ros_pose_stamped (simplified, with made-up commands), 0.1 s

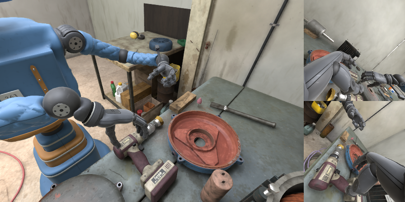R 592 169 967, 31 5 -95, 19 97 12, 64, tips 17 6 123, 27 86 125, 6 87 124, -16 87 121. L 495 408 1037, 15 -99 -8, -98 -14 -10, 62, tips 17 -8 123, 27 -86 125, 6 -86 124, -13 -40 66. Camera 838 18 1352, -54 55 -64, 71 70 1
right_pose: {position: {x: 0.5921, y: 0.1686, z: 0.9669}, orientation: {x: 0.105, y: 0.981, z: 0.043, w: 0.155}}
right_gripper: {position: 0.0638}
right_thumb: {thumb_x: 0.0170, thumb_y: 0.0063, thumb_z: 0.1234}
right_index: {index_x: 0.0271, index_y: 0.0861, index_z: 0.1251}
right_middle: {middle_x: 0.0056, middle_y: 0.0870, middle_z: 0.1244}
right_ring: {ring_x: -0.0162, ring_y: 0.0872, ring_z: 0.1213}
left_pose: {position: {x: 0.4945, y: 0.4085, z: 1.0368}, orientation: {x: 0.531, y: -0.506, z: 0.537, w: 0.416}}
left_gripper: {position: 0.0618}
left_thumb: {thumb_x: 0.0168, thumb_y: -0.0076, thumb_z: 0.1234}
left_index: {index_x: 0.0271, index_y: -0.0858, index_z: 0.1246}
left_middle: {middle_x: 0.0056, middle_y: -0.0859, middle_z: 0.1244}
left_ring: {ring_x: -0.0131, ring_y: -0.0401, ring_z: 0.0663}

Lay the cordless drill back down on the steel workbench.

finished: true
